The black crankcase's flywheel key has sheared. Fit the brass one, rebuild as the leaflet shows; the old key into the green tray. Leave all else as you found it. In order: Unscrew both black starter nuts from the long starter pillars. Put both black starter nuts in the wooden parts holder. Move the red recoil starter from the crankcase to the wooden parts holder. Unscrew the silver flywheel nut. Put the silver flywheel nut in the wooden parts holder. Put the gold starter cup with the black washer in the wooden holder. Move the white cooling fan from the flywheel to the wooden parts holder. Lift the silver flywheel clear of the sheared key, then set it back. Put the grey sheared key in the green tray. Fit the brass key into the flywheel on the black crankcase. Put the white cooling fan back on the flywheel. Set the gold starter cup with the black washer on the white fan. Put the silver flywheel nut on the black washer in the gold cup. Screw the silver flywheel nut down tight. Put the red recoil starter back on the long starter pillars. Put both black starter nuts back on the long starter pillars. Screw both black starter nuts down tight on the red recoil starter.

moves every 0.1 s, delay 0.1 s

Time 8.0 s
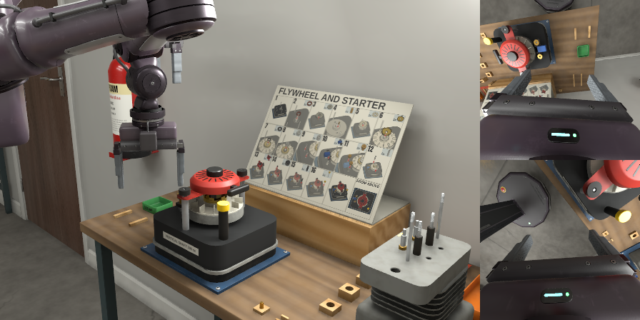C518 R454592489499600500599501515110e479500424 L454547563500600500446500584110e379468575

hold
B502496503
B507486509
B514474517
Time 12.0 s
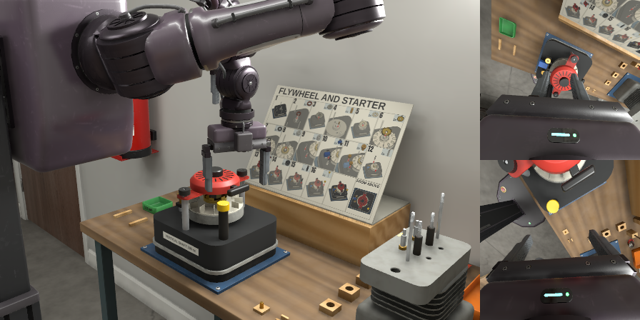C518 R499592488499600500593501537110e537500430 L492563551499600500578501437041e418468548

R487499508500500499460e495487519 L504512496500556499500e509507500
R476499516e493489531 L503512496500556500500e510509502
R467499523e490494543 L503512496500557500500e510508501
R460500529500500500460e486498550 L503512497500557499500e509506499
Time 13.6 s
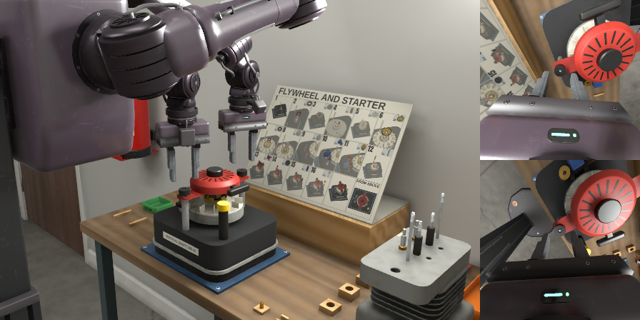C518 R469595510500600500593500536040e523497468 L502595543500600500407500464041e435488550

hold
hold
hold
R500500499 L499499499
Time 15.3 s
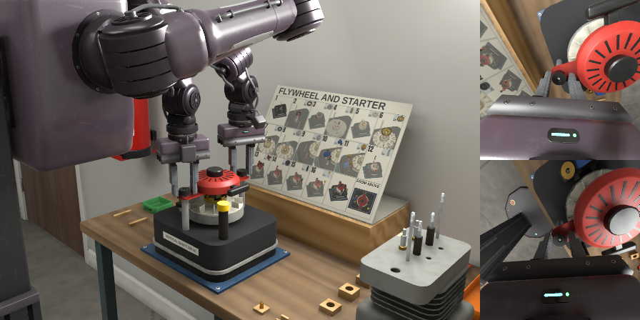C518 R469605510500600500592500540026e522503471 L502605543500600500408500460026e436496553

R499499499500496500500 L497499498500496500500
R499499499500475500500 L497499498500475500500
R499499499500453500500e496488501 L497499498500453500500
R499499499500443500500 L498499498499443500500
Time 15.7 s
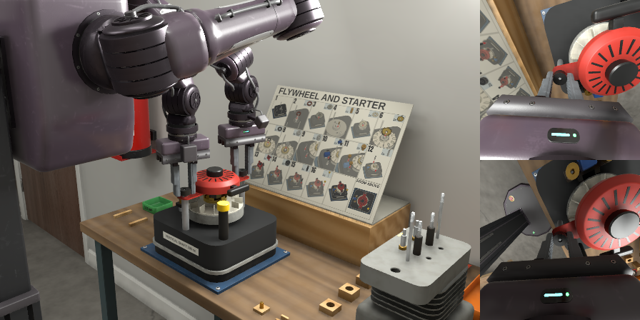C518 R469605510500600500579500562026e521500472 L502605543500600501421501438026e436499555

R500499500500441500500e494485501 L498499498499441500500
R500499500500442500500 L498499498499441500500
R500499500500442500500e492485502 L498499499499441500500
R500499500500441500500 L498499499499441500500
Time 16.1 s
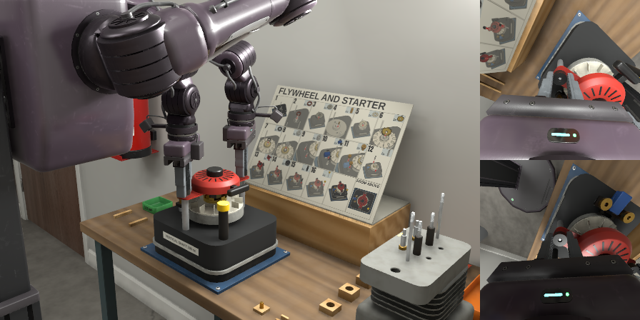C518 R469605510500600500502500600026e518494473 L502604543500600501498501400026e435506558

R500499500500441500500e490484502 L498499499499441500500e499513503
R500499500500442500500 L498499499499441500500e500506501
R500499501500442500500 L498499499499441500500e501500499
R500499501500442500500 L498499499500441500500
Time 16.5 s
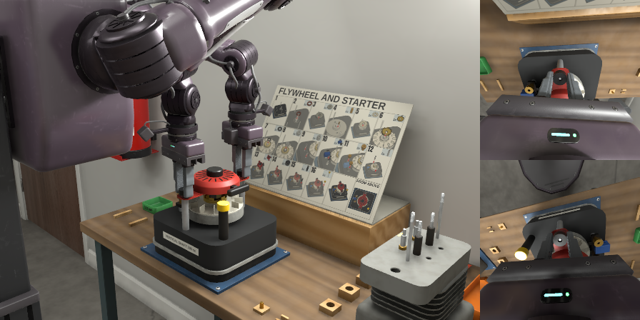C518 R469605510500600500423500564026e513487473 L502604543500600500577500436026e435509559

R499499501501442500500 L497499500500442500500e499502501
R499499501501441500500e486484502 L497499500500442500500e500497499
R499499501500441500500 L497499500500442500500e500499500
R499499501500442500500 L497499500500441500500e500501500
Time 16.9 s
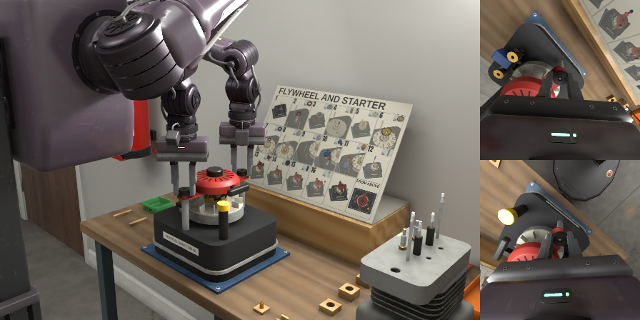C518 R470604510500600500402500480026e507480475 L502604543500600500598500520026e434509559

R499499501500442501500 L497499500500441500500e500500500
R498499501500441501500 L497499500500442500500e500500500
R498499501500441500500 L497499500500442500500e500500500
R498499501500442500500e488493501 L496499499500441500500e500501501
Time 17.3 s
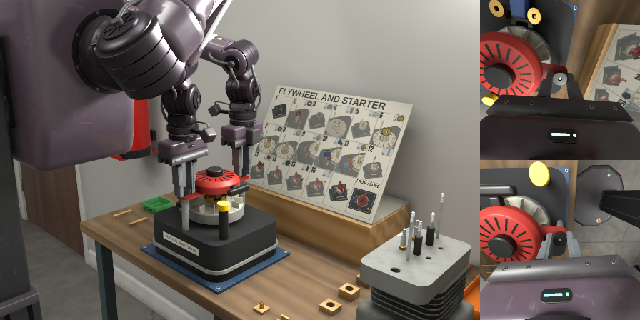C518 R470604510500600500455500411026e499474475 L502604543500600500546500589026e434509559

R498499501500442500500e496498501 L496499499500441500500e500502500
R498499500500442500500e502502501 L496499499500442500500e501500499
R498499500500446500514 L496499499500446500514e501504500
R498499500500466500500 L496499499500466500500e501505500
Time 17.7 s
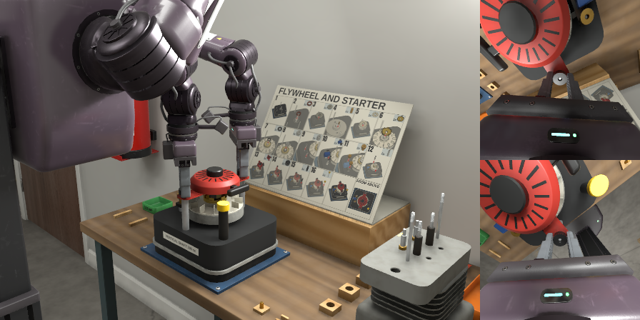C518 R470604510500600500540500408026e497473476 L502604543500600500460500592026e434510560

R498499500500488500500 Le502503499
hold
L496499499500500501500
hold
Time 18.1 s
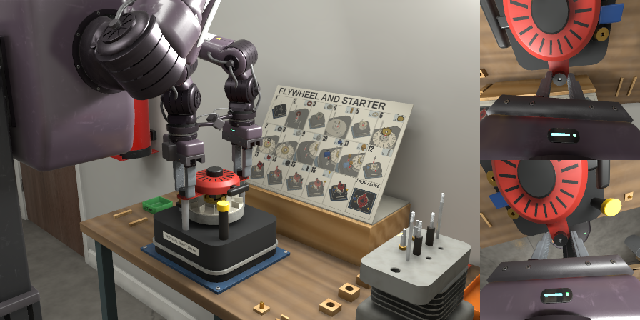C518 R469604510500600500557500418040e496472476 L502604543500600500443500582040e434510560

R500500499500504500500 L500499499500504500500
R500500499500525500500 L500500499500525500500
R499499499500548500500 L500500499500548500500
R500499499500557500500 L500499499500557500500e504485493
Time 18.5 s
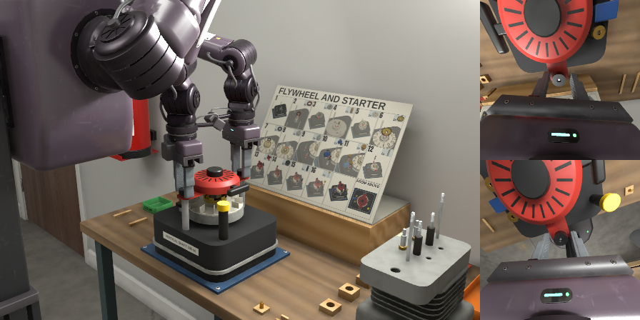C518 R469604510500600500534500406040e500475475 L502604543500600500466500594040e434508559

R500500499500558500500 L499498499500558499500
R499500499500559500500 L499498499500559499500
R499499499500559500500 L499499499500559500500e506486490
R499499499500558500500 L499500499501558500500
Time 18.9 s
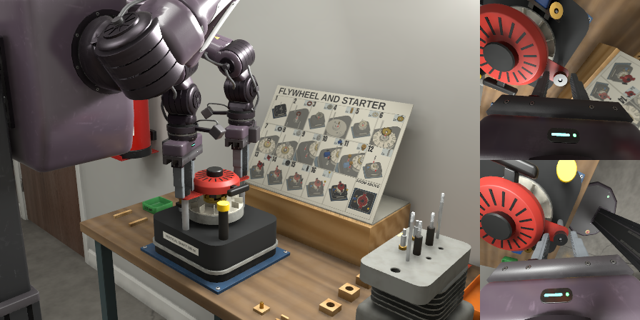C518 R469604510500600500447500415040e509481474 L502604543500600499552500585040e435501556

R499500499500558499500e513515499 L499499499501558500500e506484488
R499500499500558499500 L499499499500559500500
R499499499500559500500e512515498 L499499500500559500500
R499499500500559500500 L499500499500558500500e503496494
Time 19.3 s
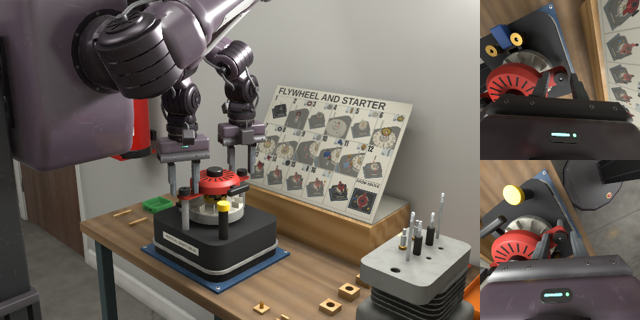C518 R469604510500600500401500487040e514488473 L502604543500600500599500512040e437494551

R499500500500558500500 L499499499500558500500e501502499
R499500499500558500500 L499499499500558500500e501503500
R499499500500559499500 L499499500500558500500e502501499
R499500499500559499500 L499499499500559500500e502503500
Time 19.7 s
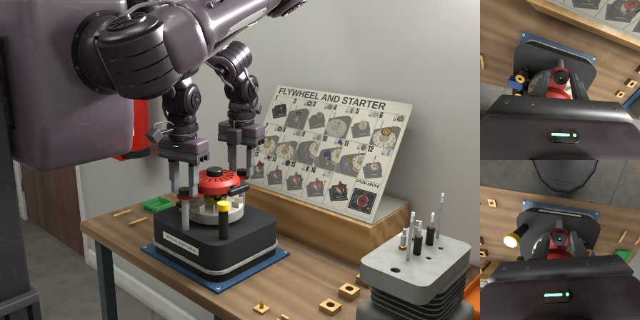C518 R469604510500600500428500570040e519495472 L502604543500600500572500430040e437493551

R499500499500558500500 L499499499500559500500e501503500
R499500499500558500500 L499500500500559500500e501503500
R499499499500559500500 L499500500500558500500e501502500
R499499499500559500500 L499499499500558500500e501502500
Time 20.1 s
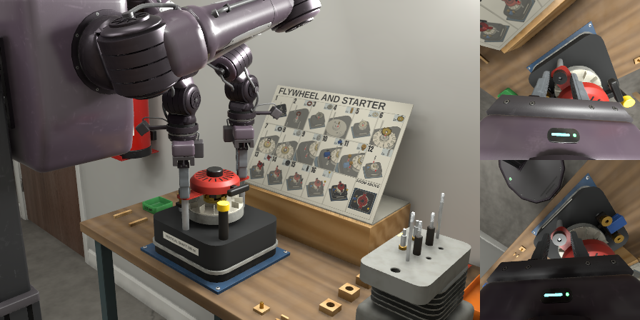C518 R469604510500600500510500600040e522501471 L502604543500600500490500401040e437494551

R499500499500558500500 L498499499500559500500e501501499
R499500500500558500500 L498499499500559500500e502500498
R499499500500559500500e500502501 L499499500500558500500e502500498
R499499499499559500500e499499501 L499499499500558500500e502501498
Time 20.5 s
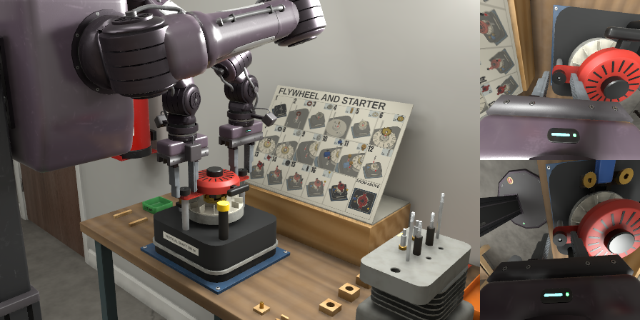C518 R469604510500600500584500554040e524505470 L502604543500600500416500446040e437493551

R499500499500554500474 L499499499500555500474
R499500499500534500500 L499499499500534500500e503499496
R499499499 L500499500500511500500
L499500500
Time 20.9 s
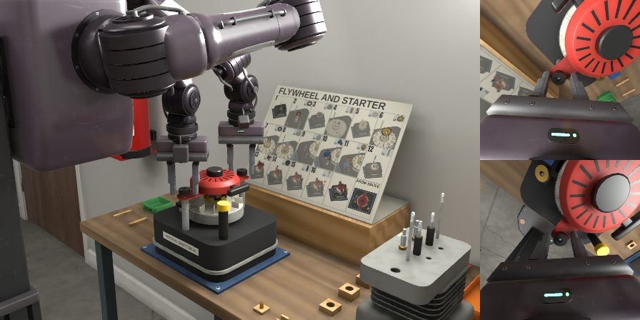C518 R469604510500600500600500494040e524508470 L502604543500600500400500506040e437492550

hold
hold
hold
hold
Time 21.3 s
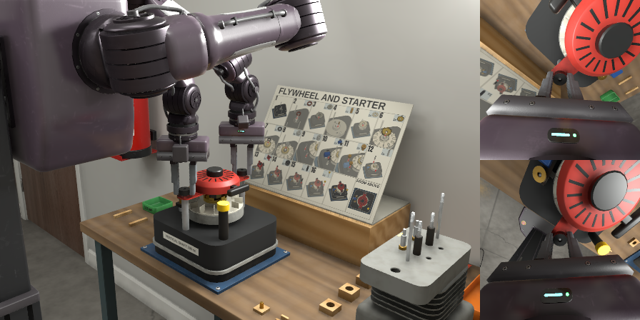C518 R469604510499600500600501494025e524508470 L502604543500600500400500506026e438492550

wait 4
R498499499
hold
hold
R498499499500476499500 L497500499500475500500
R498499499500451499500e495487503 L497500499500450500500e497523515
R498499499500442499500 L497500499500442500500
R498499499500441500500e494485502 L497500499500441500500
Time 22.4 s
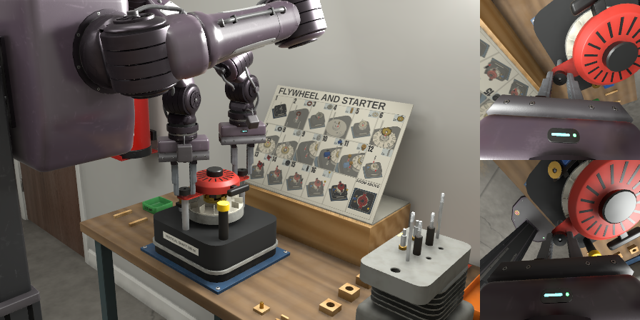C518 R469604510500600500591500541025e523503471 L502604543500600500408500460026e436498554

R498499499500441500500 L497500499500440500500
R498499499501441500500 L497500499500440500500
R499499500501442500500e493485502 L497500499500440500500e498514505
R499499500500442500500 L497500499500440500500
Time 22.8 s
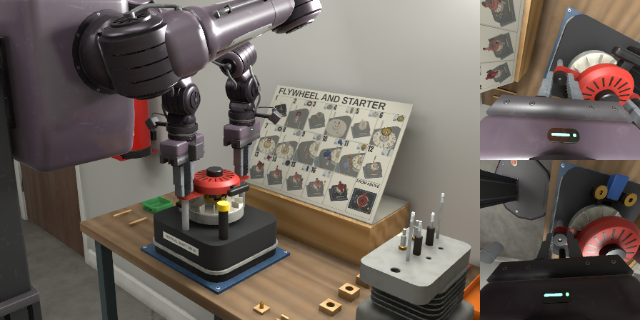C518 R469604510500600500525500597025e520497472 L502604543500600500474500403026e435505558

R499499500501441500500 L497500499500441500500
R499499500501441500500e491485502 L497500499500441500500e498511502
R499499500501442500500 L497499499500440500500e501504500
R498499501501442500500 L497499499500440500500e501500499
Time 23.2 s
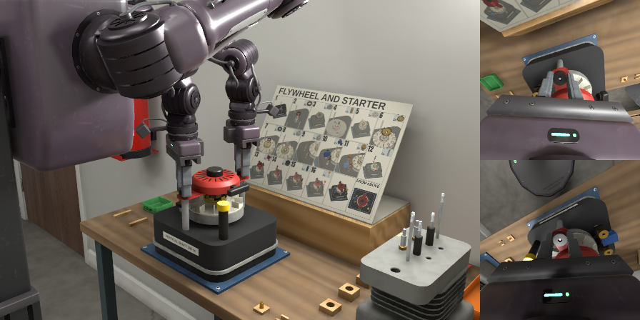C518 R469604510500600500440500580025e515490473 L502604543500600500559500419026e434509559

R498499501501441500500 L497499499500441500500e501501499
R498499501501441500500 L497499499500441500500e501501499
R498499501501441500500 L497499499500440500500e501500499
R498499501501441500500 L497499499500440500500e500501500
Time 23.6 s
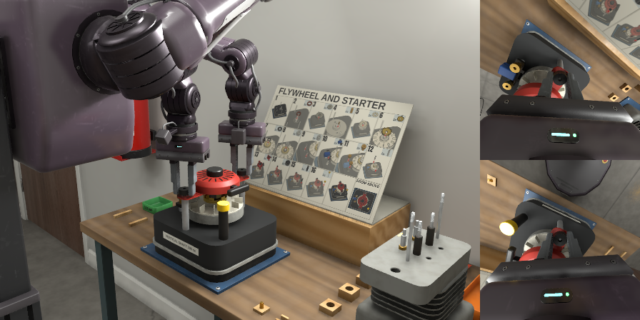C518 R469604510500600500400500503025e510483474 L502604543500600500600500496026e434509559

R498499501500442501500 L497499499500441500500e500501500
R497499501500442501500 L497499499500441500500e501503500
R497499501500441501500 L497499499500440500500e502502499
R497499501500441501500 L497499499500440500500e502499498
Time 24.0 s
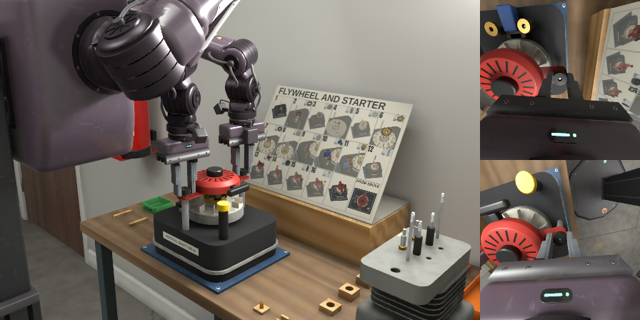C518 R470604510500600500435500424025e503477475 L502604543500600500565500576026e434509559

R497499501500441501500 L497499499500441500500e501502499
R497499500500441501500e490494501 L497499499500441500500e501502499
R497499500500441500500e495497501 L497499499500440500500e501502499
R497499500500446500515 L497499499500444500515e502503499
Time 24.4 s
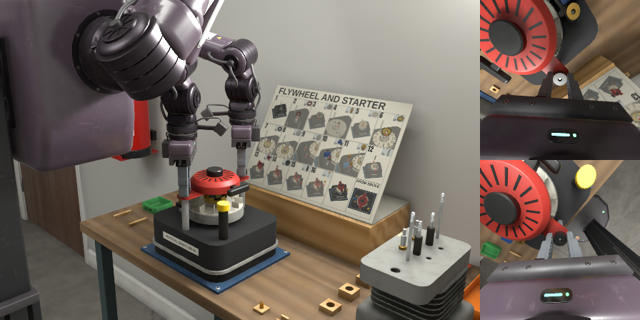C518 R470604510500600500519500402025e497473475 L502604543500600500482500598026e434509560

R497499500500467500500 L497499499500465500500
R497499500500488500500
hold
hold
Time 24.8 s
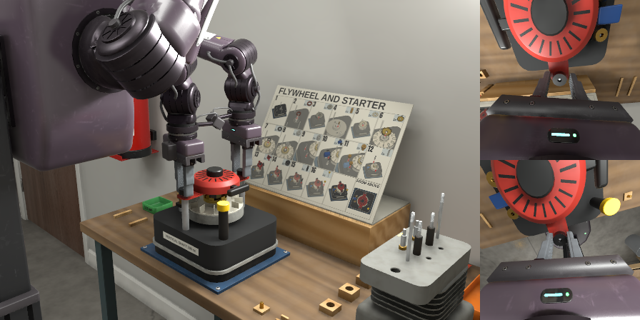C518 R469604510500600500558500418034e495471476 L502604543500600500443500582041e433510560

hold
R500500499500505500500 L500500499500504500500
R500500499500525500500 L500500499500524500500
R499499499500547500500 L500499499501546500500e503486494
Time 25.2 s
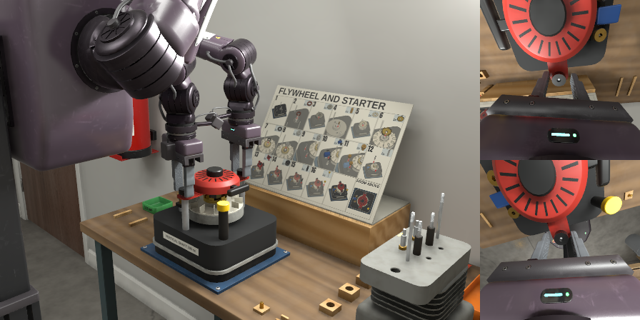C518 R469604510500600500551500414040e497472476 L502604543500600500450500586041e434509560

R499499499500557500500 L499499499501557500500
R499499498500558500500 L499499498500559500500
R500499499500558500500e517513498 L499499499500558500500e505485491
R500500499500559500500 L499499500500558500500
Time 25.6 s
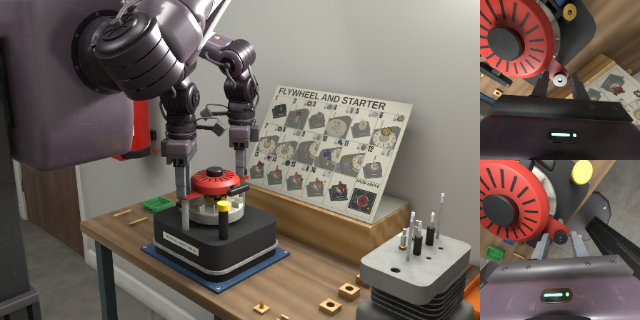C518 R469604510500600500468500405040e505478474 L502604543500600500532500595041e435502556

R499500499500559500500 L499499499500559500500
R499500499500559500500 L499500499500559500500e506485488
R499499499500558499500 L499499499500558500500
R499499499500558499500e511514499 L499499499500558500500e504491491
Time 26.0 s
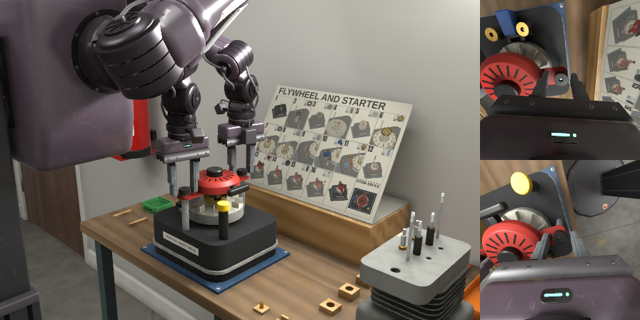C518 R469604510499600500406499466040e512485473 L502604543500600500594500534041e437494552

R499500499500559500500 L499500499500559500500e502499496
R499500500500559500500 L499499500500558500500e501502499
R499500500500558500500 L499499500500558500500e501502500
R499500500500558499500 L499499500500559500500e502501499
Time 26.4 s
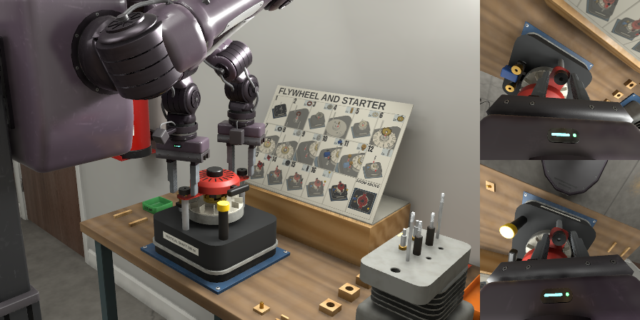C518 R469604510500600500415500552040e517492472 L502604543499600500585500448041e437494551

R499500499500558499500 L499500499500559500500e502502499
R499499499500559500500 L499500499500558499500e501501499
R499499499500559500500 L499500499500558499500e502502499
R499499499500558500500 L499499499500559500500e501503500
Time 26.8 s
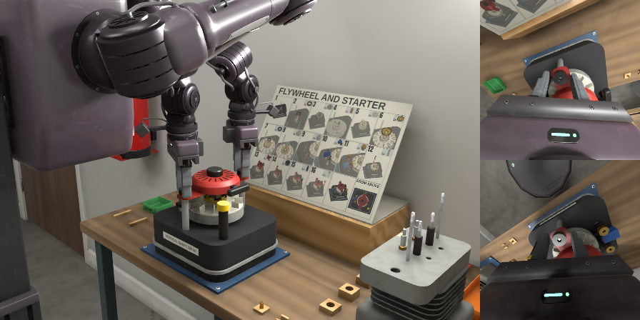C518 R469604510500600500488500599040e521499472 L502604543500600500513500401041e437493551

R499500499500558500500 L499499499500559500500e502503500
R499500499500559500500 L499499500500558500500e501502500
R499499500500559500500 L499499500500558500500e502502499
R499499500500558500500e502509499 L499500499500559500500e502502499
